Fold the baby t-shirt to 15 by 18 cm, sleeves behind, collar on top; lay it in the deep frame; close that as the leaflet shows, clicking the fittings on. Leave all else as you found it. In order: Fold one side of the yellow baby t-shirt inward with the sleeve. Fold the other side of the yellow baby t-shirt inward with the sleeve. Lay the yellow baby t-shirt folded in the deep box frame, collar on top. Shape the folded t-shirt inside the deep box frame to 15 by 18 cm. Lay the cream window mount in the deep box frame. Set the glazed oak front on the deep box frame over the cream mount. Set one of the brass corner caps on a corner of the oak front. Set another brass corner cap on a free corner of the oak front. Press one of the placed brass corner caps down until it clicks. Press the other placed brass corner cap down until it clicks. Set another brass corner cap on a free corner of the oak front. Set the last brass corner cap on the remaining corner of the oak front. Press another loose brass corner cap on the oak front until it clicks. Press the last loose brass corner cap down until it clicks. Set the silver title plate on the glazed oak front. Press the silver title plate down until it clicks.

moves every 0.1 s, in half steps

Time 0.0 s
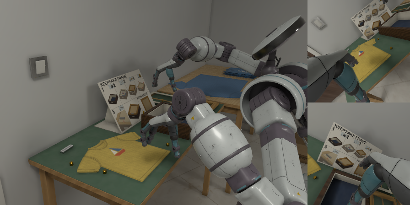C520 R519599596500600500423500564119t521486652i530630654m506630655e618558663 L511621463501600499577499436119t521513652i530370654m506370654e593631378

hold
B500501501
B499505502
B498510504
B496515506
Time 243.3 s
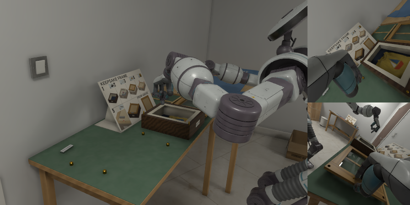C520 R594646692491598484450482416021t520532653i529571654m505575654e713619697 L514607549500600500559500419000t530445600i526441653m509445593e561570418

R499510498
R500510500
R500510500
hold
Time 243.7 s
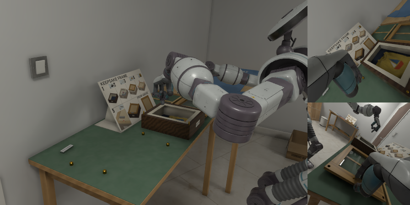C520 R594648692491598484450482416021t520532653i529571654m505575654e713620697 L514607549500600500559500419000t530445600i526441653m509445593e561570418

hold
R500500500
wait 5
R499500498500500500500t503525493i500483493m501490496
Rt501504499i500497499m500498499
Rt500499500i500501500m500501500
hold
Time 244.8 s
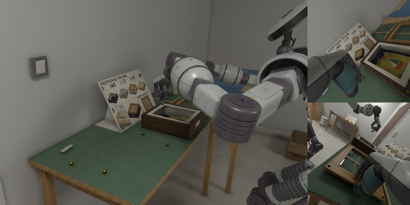C520 R594648692491598485450482415022t520531653i529571654m506576655e713620697 L515607549500600500559500419000t530445600i526441653m509445593e561570418

Rt500499500i500502500m500502500
Ri500502500m500502500
Rt500497499i500506500m500505500
Rt501495500i500514500m500509500
Rt501491500i500521500m500511500
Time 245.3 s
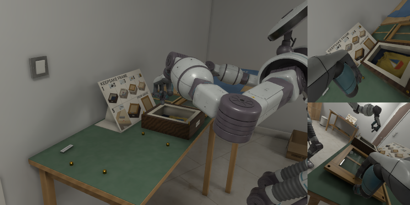C520 R594648691491598485450483415032t520527652i529577654m505581654e713620697 L514607549500600500559500419000t530445600i526441653m509445593e561570418

Rt501492501i500519500m500512500
Ri500511501m500509500
Rt500498501i500503501
Rt500501500
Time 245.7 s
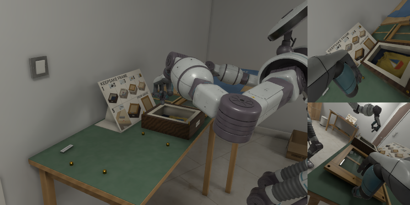C520 R594648691491598485450483415055t521519653i529595655m505594654e713620697 L514607549500600500559500419000t530445600i526441653m509445593e561570418

Rt500502500
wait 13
R498500501 B499499501
R497500502 B498499501
R496500505 B496498502
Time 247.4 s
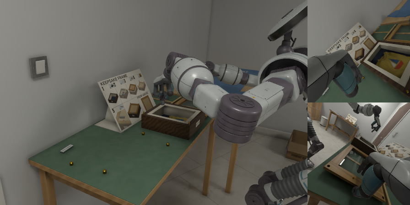C520 R593648691491598485450483415053t521521653i529594655m505594654e713620697 L515607548500600500559500419000t530445600i526441653m509445593e562570418

R496500505 B495497502
R493500505500502500500 B494495504
R490500507 B492495504
R488500511500502500500 B491494505
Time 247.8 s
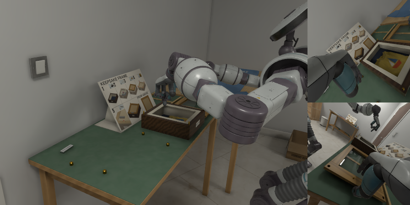C520 R593648691492598485450483415053t521521653i529594655m505594654e713620697 L518607546500600500560500420000t530445600i526441653m509445593e566570417

R488498511500502500500 B490494505
R488498511 B489493506
R486500512500504500500 B488492507
R485502513 B488492507
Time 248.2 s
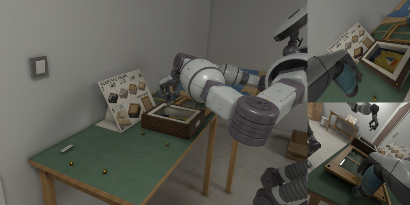C520 R593648692492598484450482415053t521521653i529594655m505594654e712620696 L523607543500600500561500421000t530445600i526441653m509445593e573570414

R485500513501504502500 B487491507
R482500513 B486491507
R482498513500504500500 B485490508
R483498514 B485491508
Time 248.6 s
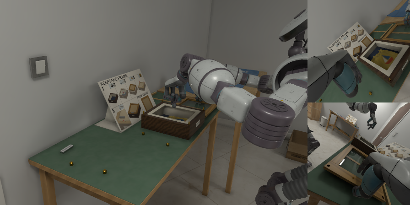C520 R593648691491598485450482415053t521521653i529594655m505594654e712620696 L529607539500600500563500422000t530445600i526441653m509445593e582570411

R483500514500504500500 B485490508
R482502515 B485490508
R480502514501504502500 B486490509
R482500515 B486491508
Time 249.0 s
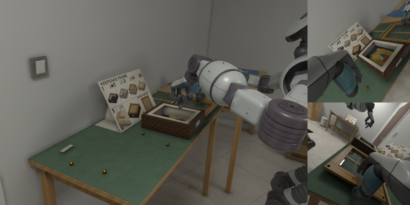C520 R593648691491598484450482415053t521521653i529594655m505594654e712620695 L536607535500600500565500424000t530445600i526441653m509445593e592570408

R483498514502504499500 B486491508
R483500514 B486491508
R484500512500502500500 B486491508
R484500512500502500500 B487492507
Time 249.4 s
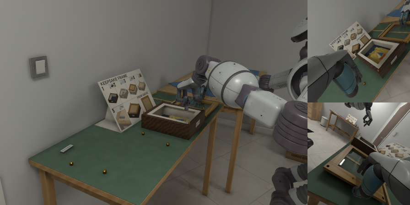C520 R593648691492598485450482415053t521521653i529594655m505594654e711619695 L543607530500600500566500425000t530445600i526441653m509445593e602570405

R486500512501504502500 B488492506
R488500511 B489493506
R488502511500502500500 B490493505
R489500508500502500500 B491494505
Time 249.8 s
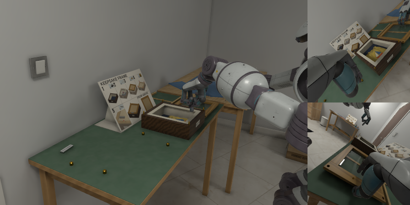C520 R593648691491598485450482415053t521521653i529594655m505594654e712619694 L548607528500600500568500426000t530445600i526441653m509445593e610570403

R490500507 B493495504
R492502506 B494496504
R493500505500502500500 B495497503
R494500502 B496498502
